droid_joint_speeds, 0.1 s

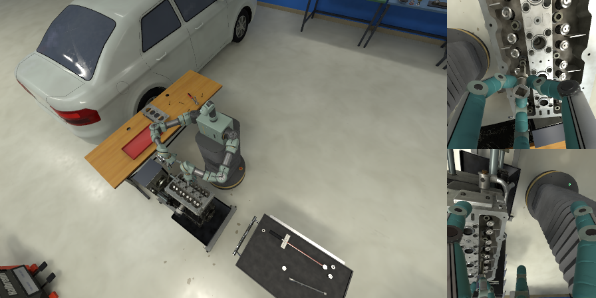R joints 97 35 -87 102 144 -116 -59, 466 -144 1025, -12 8 -99, -96 25 14, 142, tips 0 -82 146, 71 41 147, -71 41 147. L joints 82 21 -69 99 129 -140 -33, 523 77 1001, 14 3 -99, 93 34 15, 16, tips 0 17 145, 14 -8 145, -14 -8 144. Torso joints 362. Base. Camera 748 730 2515, -36 -34 -87, -57 82 -9

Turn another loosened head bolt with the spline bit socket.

[0.00, 0.00, 0.00, 0.00, 0.00, 0.00, 0.00, 0.00, 0.000, 0.000, 0.000, 0.000, 0.000, 0.000, 0.000, 0.000, 0.000, 0.00, 0.00, 0.00, 0.00, 0.00, 0.00, 0.00, 0.91, 0.000, 0.000, 0.000, 0.000, 0.000, 0.000, 0.000, 0.000, 0.000, 0.000, 0.000, 0.000, 0.00]
